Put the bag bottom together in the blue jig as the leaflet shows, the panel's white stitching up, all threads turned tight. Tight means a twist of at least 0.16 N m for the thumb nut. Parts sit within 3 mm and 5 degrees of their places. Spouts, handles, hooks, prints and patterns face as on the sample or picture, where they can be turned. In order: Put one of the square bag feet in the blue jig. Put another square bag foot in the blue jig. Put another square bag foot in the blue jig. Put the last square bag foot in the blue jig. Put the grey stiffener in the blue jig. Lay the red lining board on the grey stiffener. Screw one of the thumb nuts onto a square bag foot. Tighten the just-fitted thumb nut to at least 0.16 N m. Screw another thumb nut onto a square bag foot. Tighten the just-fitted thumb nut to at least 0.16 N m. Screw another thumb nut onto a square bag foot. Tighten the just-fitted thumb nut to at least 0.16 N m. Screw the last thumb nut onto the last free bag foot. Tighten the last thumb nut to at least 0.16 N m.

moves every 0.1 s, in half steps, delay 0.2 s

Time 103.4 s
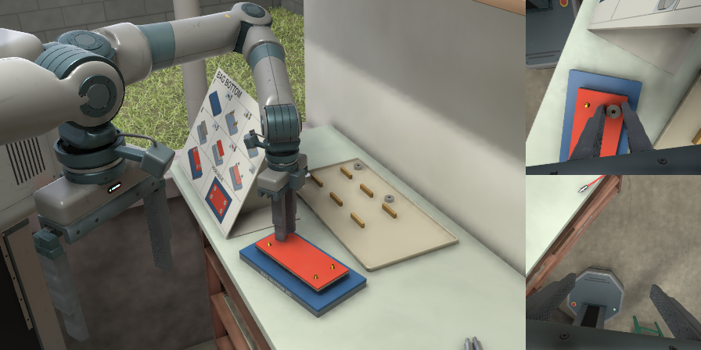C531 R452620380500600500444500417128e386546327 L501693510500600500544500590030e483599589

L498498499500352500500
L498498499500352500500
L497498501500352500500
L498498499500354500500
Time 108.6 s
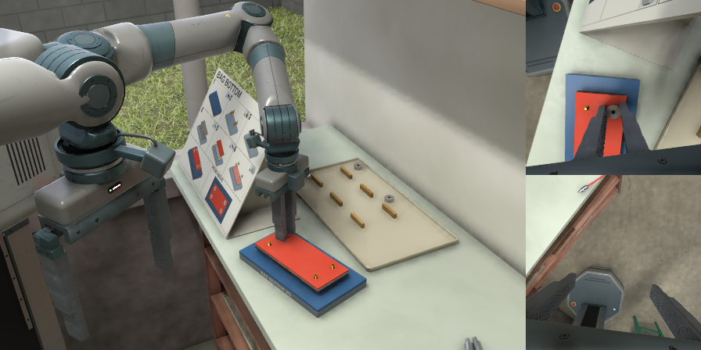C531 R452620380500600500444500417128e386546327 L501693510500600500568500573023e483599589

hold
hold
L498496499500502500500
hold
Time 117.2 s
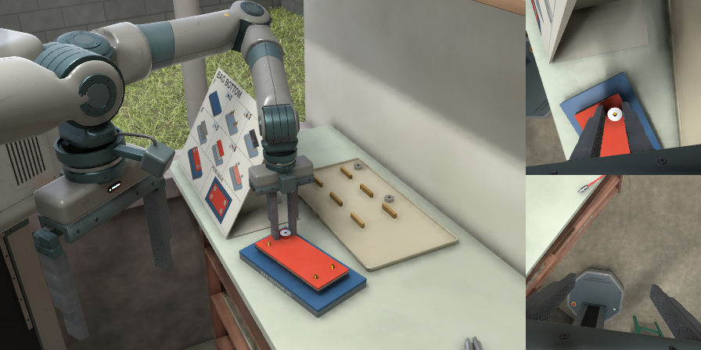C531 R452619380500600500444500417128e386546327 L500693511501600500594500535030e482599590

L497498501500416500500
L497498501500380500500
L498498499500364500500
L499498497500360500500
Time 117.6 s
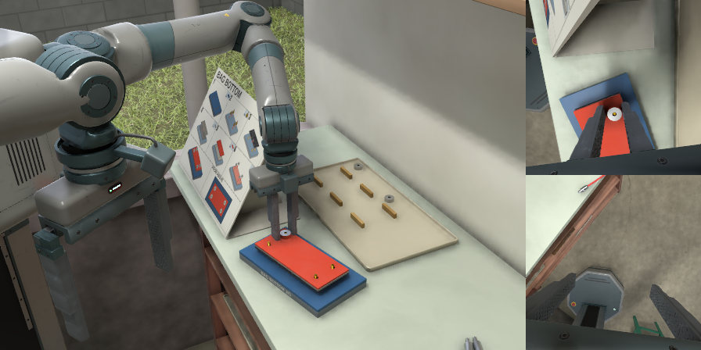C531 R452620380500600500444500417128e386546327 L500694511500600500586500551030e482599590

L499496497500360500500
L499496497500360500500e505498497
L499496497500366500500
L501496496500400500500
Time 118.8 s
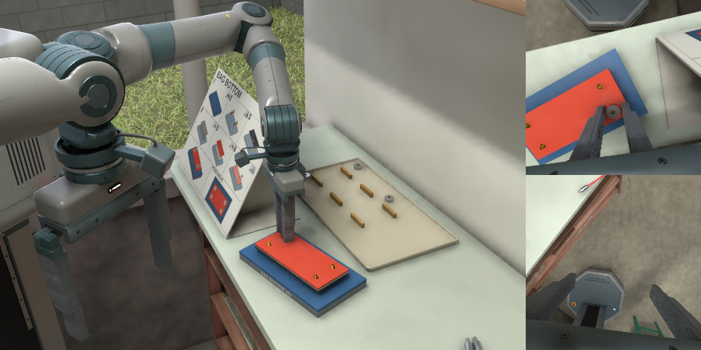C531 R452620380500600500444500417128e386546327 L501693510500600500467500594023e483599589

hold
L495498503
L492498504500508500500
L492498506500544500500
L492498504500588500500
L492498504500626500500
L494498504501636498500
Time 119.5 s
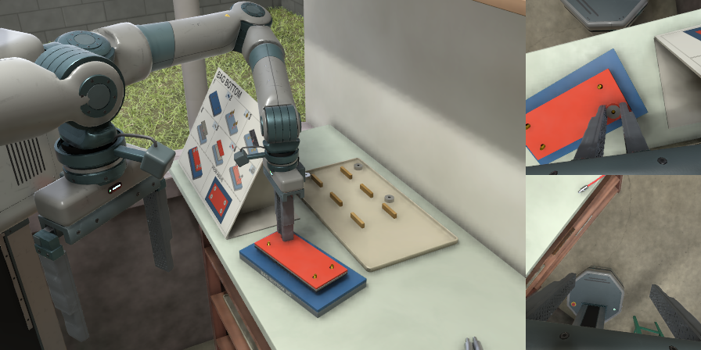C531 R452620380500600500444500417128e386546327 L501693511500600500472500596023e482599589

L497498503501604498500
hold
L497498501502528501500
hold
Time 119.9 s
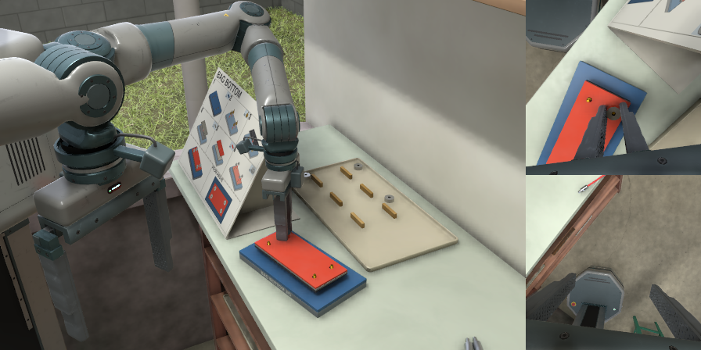C531 R452620380500600500444500417128e386546327 L500693511500600499535501594023e482599590

hold
hold
hold
L497498501501502498510
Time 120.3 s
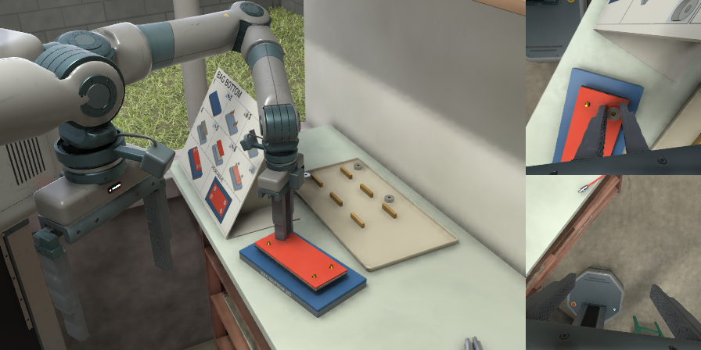C531 R452620380500600500444500417128e386546327 L500693511500600500545500589023e482599590

L497498501501502498509
hold
hold
L498492499
L498482499
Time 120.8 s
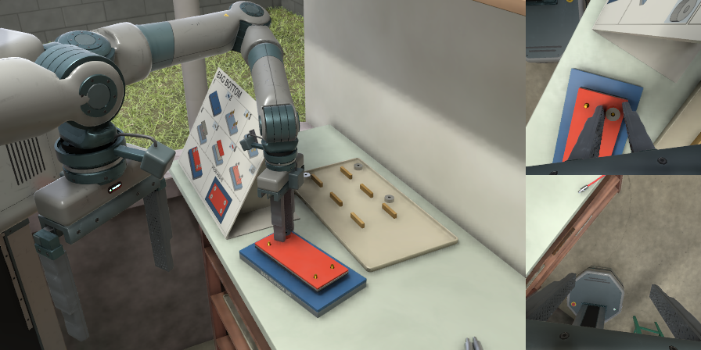C531 R452620380500600500444500417128e386546327 L500693511500600500546500589032e482599590

L502470501500486500500
L510460508500462500500
L530460523500438500500
L558464542500420500500
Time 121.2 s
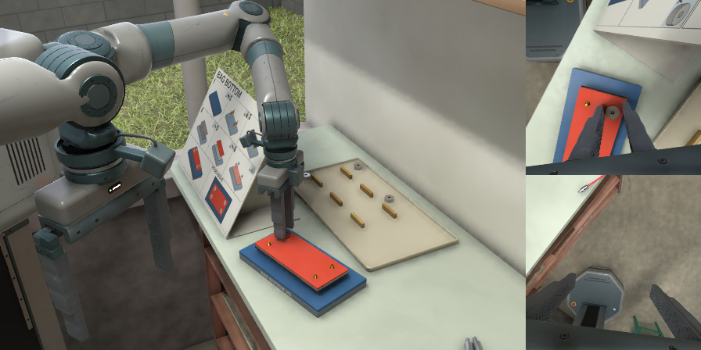C531 R452620380500600500444500417128e386546327 L500691511500600500543500590032e481598590

L582474559500412500500
L599484571500408500500
L608490576500408500500
L611494579500404500500
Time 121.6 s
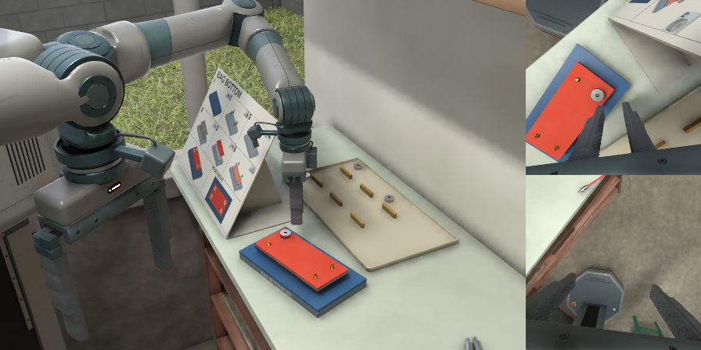C531 R452620380500600500444500417128e386546327 L510686518500600500502500600032e478596593

L611496579500402500500
L611498579501398498500
L611498579501398498500
L610498581501398498500
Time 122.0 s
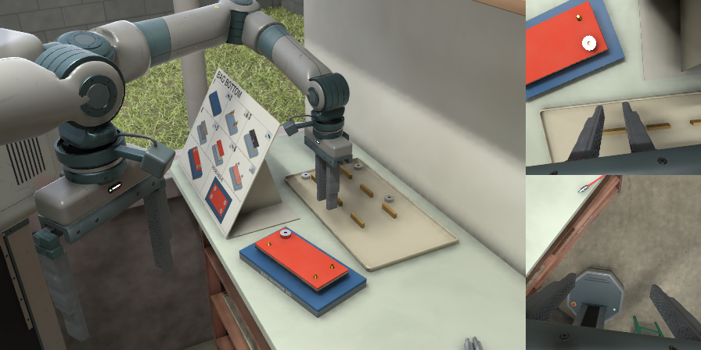C531 R452620380500600500444500417128e386546327 L527685530499600499452500588032e476595595

L610498581501398498500e528504478
L610498581501400498500e535504471
L609504578503398499500
L606514575503396499500
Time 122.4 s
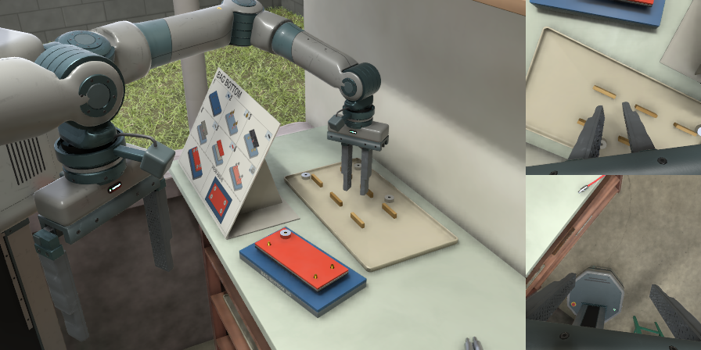C531 R452620380500600500444500417128e385546327 L545686543500600499412500548032e479596593

L591530564503394499500
L570548550501398498500
L544554533501412498500
L523548518501434498500
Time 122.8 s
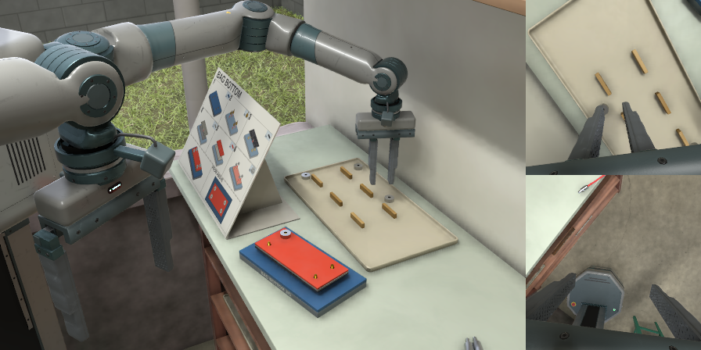C531 R452620380500600500444500417128e385546326 L562688555499600499400499493032e485597587

L508532507503458499500
L502516501
hold
hold
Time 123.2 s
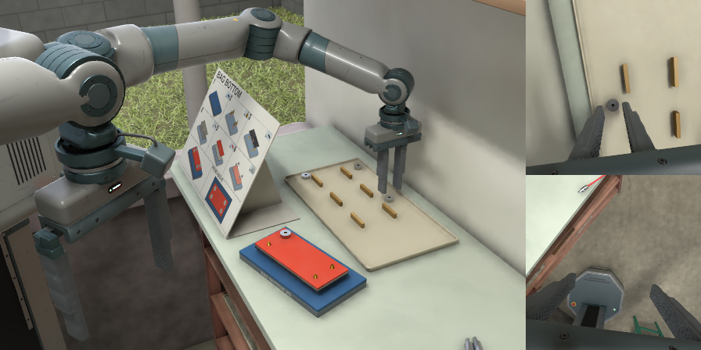C531 R452620380500600500444500417128e385546326 L566696558500600500409500458032e489601582

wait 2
L498504499
L498512499498500499500
L499522497
L498526499
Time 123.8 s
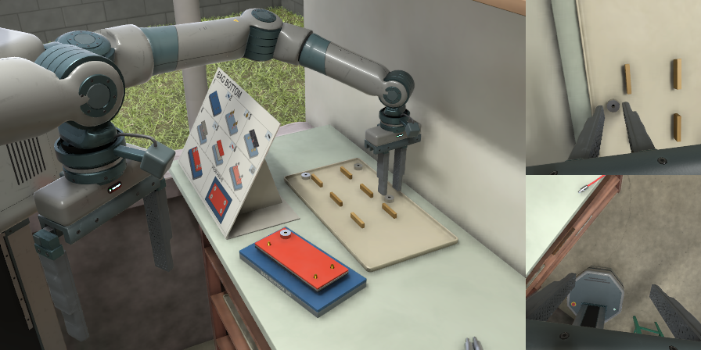C531 R452620380500600500444500417128e385546326 L566697558500600500410500456032e489601582

L498526499
L496524499
hold
L496506499
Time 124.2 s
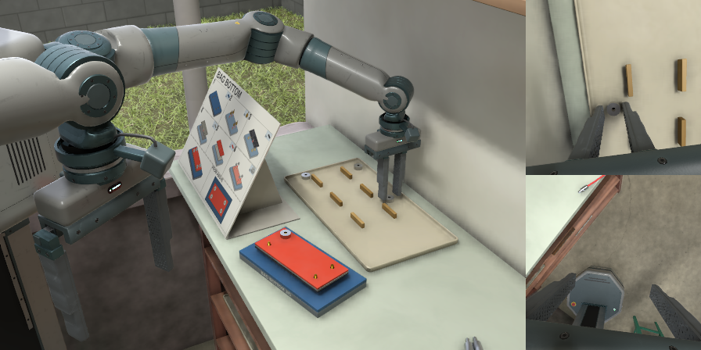C531 R452620380500600500444500417128e385546326 L566701558500600499410500456032e490603581

hold
hold
hold
L498498499500500500468
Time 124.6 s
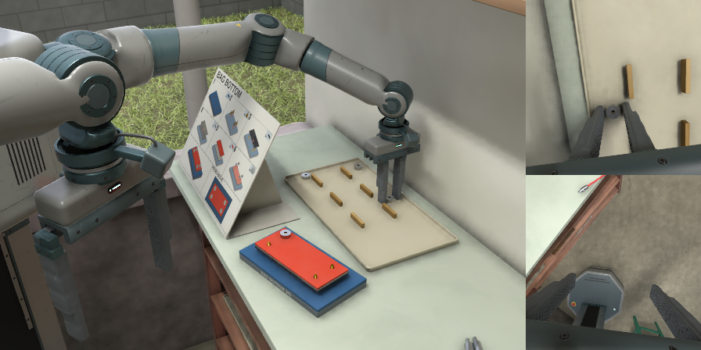C531 R452620380500600500444500417128e385546326 L566703558500600499410500456032e490603580

hold
hold
hold
L498490499
L498478499
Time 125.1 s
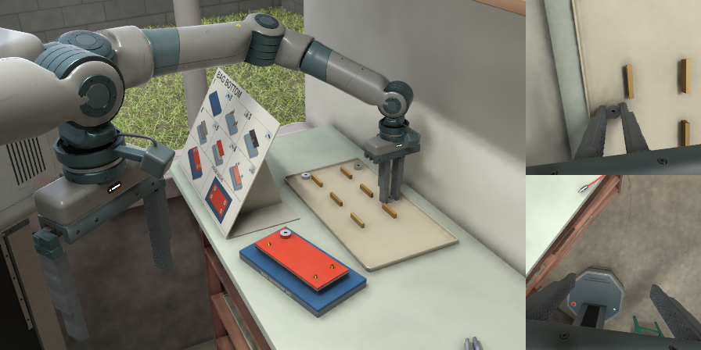C531 R452620380500600500444500417128e385546326 L566703558500600499410500456023e490604580

L496460499500490500500
L492440497500474500500
L481424487500450500500
L461416472500424500500
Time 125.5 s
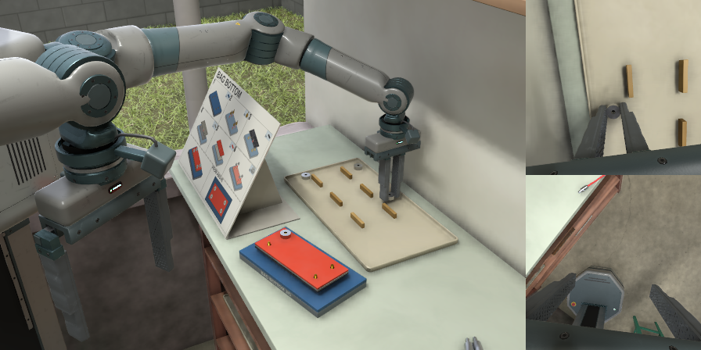C531 R452620380500600500444500417128e385546326 L566700558500600499411500454023e490603581

L437420456500406500500
L410438441500398500500
L391460428499398502500
L380480418499400502500
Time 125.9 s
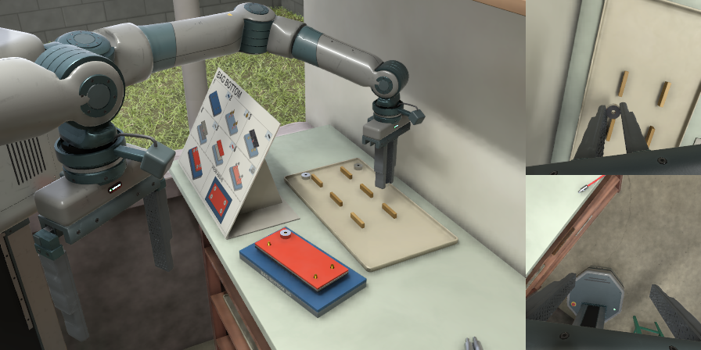C531 R452620380500600500444500417128e385546326 L560688553501600500436501423023e485598586

L373492414499402504500
L371496411499402502500
L371498413497402501500
L371498413497404501500
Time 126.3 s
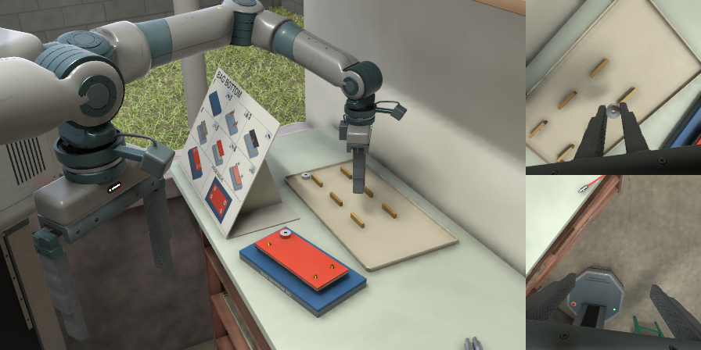C531 R452620380500600500444500417128e385546326 L542685541501600501485501401023e479596593

L371500413497404501500
L371500411497404503500
L371500411499406502500
L373500412499410502500e526510479
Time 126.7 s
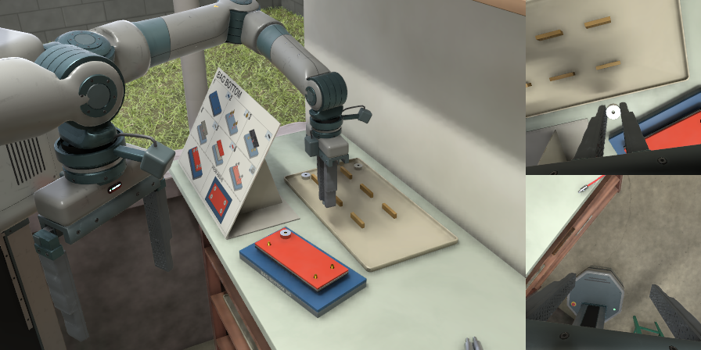C531 R452620380500600500444500417128e385546327 L523685527501600501537500407023e476595595

L377504415499416502500e535512471
L386510424499416502500e539512466
L405514437497420501500
L434518457499430502500
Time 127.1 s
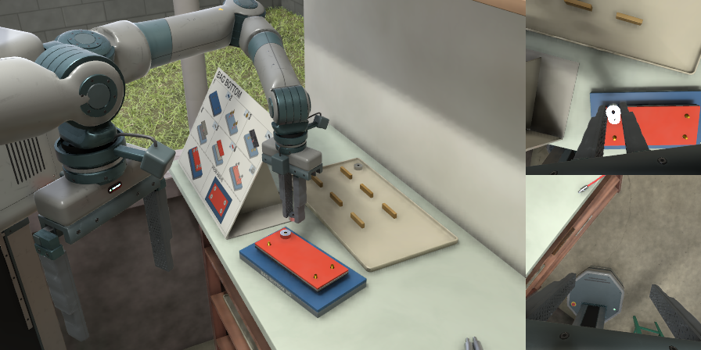C531 R452620380500600500444500417128e386546327 L503685514501600501576500435023e479596593

L460516474499448502500
L481512487500468500500
hold
hold
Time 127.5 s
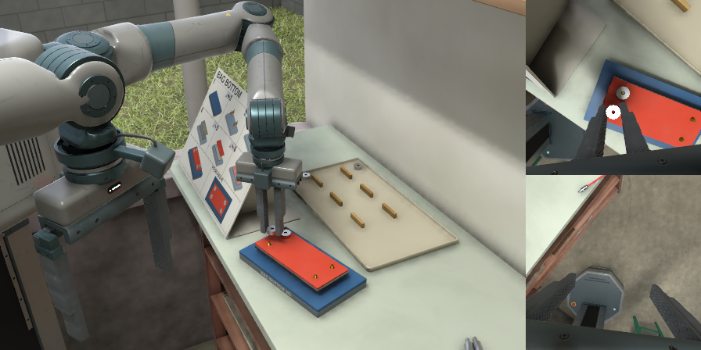C531 R452620380500600500444500417128e386546327 L493688507500600501594500467023e484598588

hold
hold
L494500494500498500500
L492502487498494499500
L489506482498492499500
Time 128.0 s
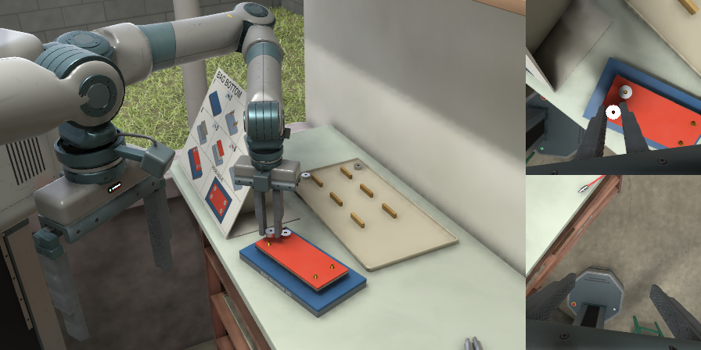C531 R452620380500600500444500417128e386546327 L493689506500600500596500471023e484599587

L491508482
L494510487500496500500
L496512494
L496512499
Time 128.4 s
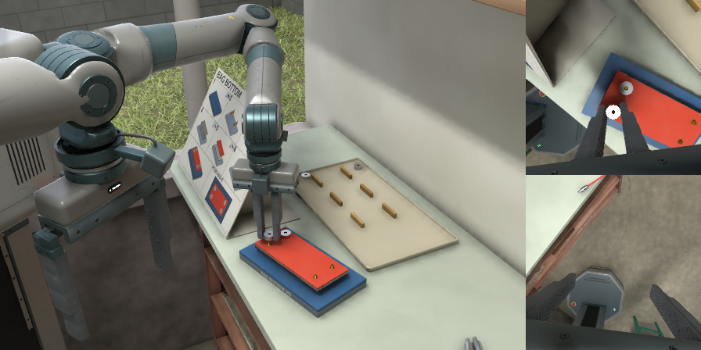C531 R452620380500600500444500417128e386546327 L492690504500600500597500474023e486600586

L496512501
hold
L498502499
hold
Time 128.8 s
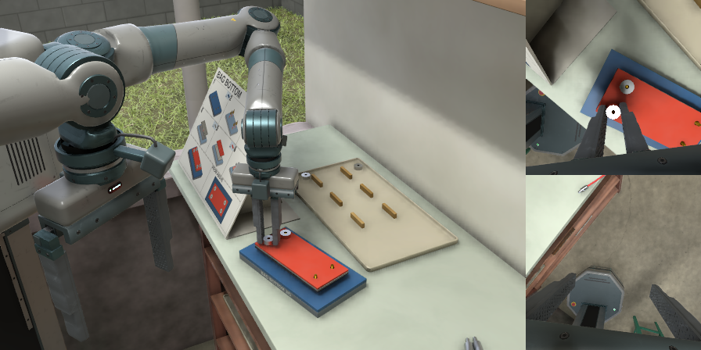C531 R452620380500600500444500417128e386546327 L492692503500600500597500475023e487601585

hold
L498498499500546500500
L498498499500592500500
L498498499500632500500
